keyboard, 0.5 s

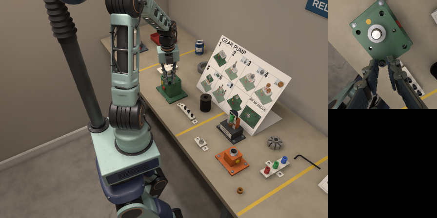R -24 821 1022, 0 100 0, 99 0 13, 19. Base. Camera 1805, -5 71 71, 100 6 0

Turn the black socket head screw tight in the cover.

> f1 s1 q62
